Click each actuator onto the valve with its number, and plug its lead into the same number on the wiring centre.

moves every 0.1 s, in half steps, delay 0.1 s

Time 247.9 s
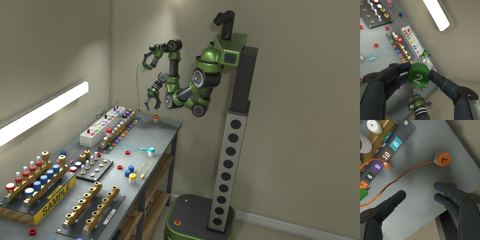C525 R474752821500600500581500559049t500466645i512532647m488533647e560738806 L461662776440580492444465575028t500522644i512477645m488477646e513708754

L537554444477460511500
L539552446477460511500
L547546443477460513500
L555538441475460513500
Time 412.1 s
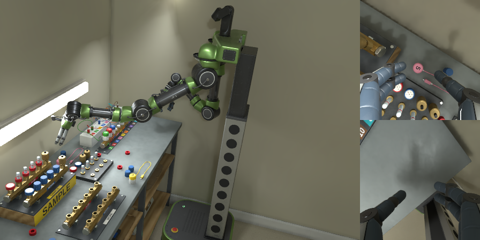C525 R498750815500600501581499558049t500466646i512533646m488533646e576731780 L358743659463593493479499598050t500534645i512468646m488468646e468689661

R502558500e498558502 L504554502e498554500
R502556500e498558502 L502554502e498554502
R502556500e496558502 L502554502e498554502
R502556502e496558502 L502554500e498554500
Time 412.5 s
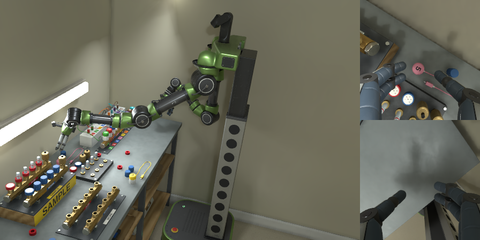C525 R498759815500600501581499558049t500466646i512533646m488533646e576740779 L359752659463593493479499598050t500534645i512468646m488468646e468698661

R502556502e496558502 L504556500e498554500
R502554502e496558502 L504552500e498554500
R502552500e496558502 L504550500e498554500
R502544500e492558506 L502542500e498554500
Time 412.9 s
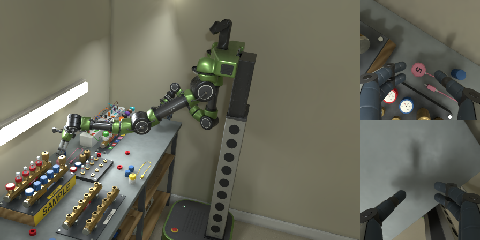C525 R498768815500600501581499558049t500466646i512533646m488533646e576749780 L359761659463593493479499598050t500534645i512468646m488468646e468707661

R502530500e492546506 L502530502e498540502
L502514502
hold
hold
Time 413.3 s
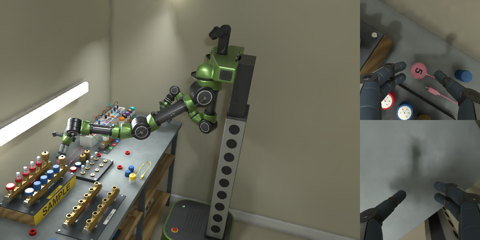C525 R498773815500600501581499558049t500466646i512533646m488533646e576756780 L359766659463593493479499598050t500534645i512468646m488468646e468714661

hold
L502516498498502500500
L502534498498504500500
L502548498498506500500
L504550498
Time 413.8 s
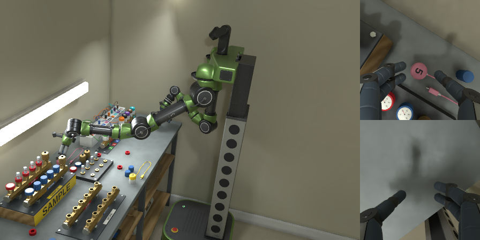C525 R498773815500600501581499558049t500466646i512533646m488533646e575757780 L359768659463593492480500598050t500534645i512468646m488468646e468714661

L504546498
L504538500
L502526500
hold
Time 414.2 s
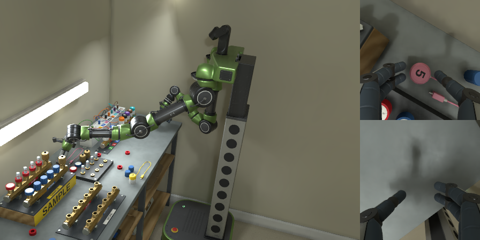C525 R498773815500600501581499558049t500466646i512533646m488533646e575757780 L359775658463593493482500598050t500534645i512468646m488468646e467713660

hold
L504500502t500496500i500504500m500504500
Lt500488500i500512500m500512500
Lt500488500
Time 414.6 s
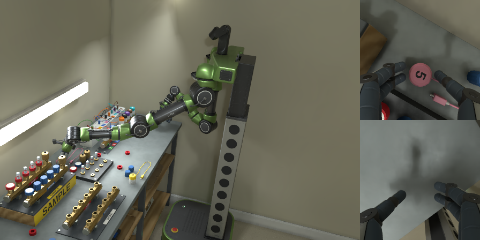C525 R498773815500600501581499558049t500466646i512533646m488533646e575757780 L358777658463593493482500598049t500534645i512468646m488468646e467712660

Lt500495500i500503500m500503500
Lt500492497i500506498m500506498
Lt500477490i500517494m500517494
Lt500464480i500529488m500529488
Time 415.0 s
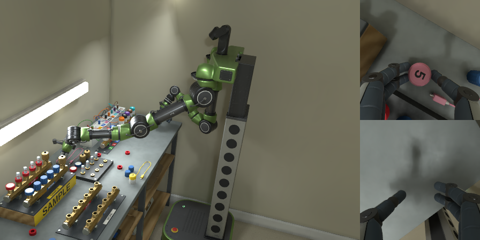C525 R498773815500600501581499558049t500466646i512533646m488533646e575757780 L359777658463593493482500598033t500525646i512475647m488475646e467712660

Lt500465480i500530487m500530487
Lt500465481i500532486m500532486
Li500533486
hold
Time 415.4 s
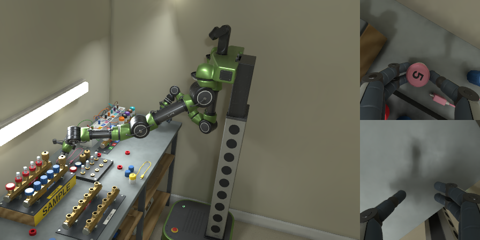C525 R498773815500600501581499558049t500466646i512533646m488533646e575757780 L359777658463593493482500598028t500521643i512476646m488476646e467712660

hold
L504468502
L506438502
L508396506
L513368509
L517350515500496500500
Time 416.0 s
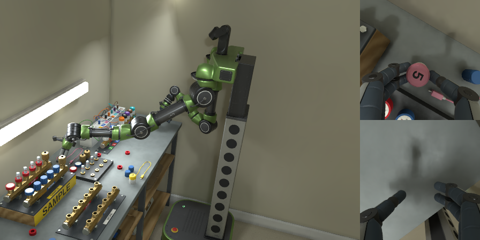C525 R498773815500600501581499558049t500466646i512533646m488533646e575757780 L359771658463593493482500598028t500521643i512476646m488476646e468714661

L521346517500492498500
L523344521498488498500t500467483m500533486
L525342521498486498500
L525342523498484498500
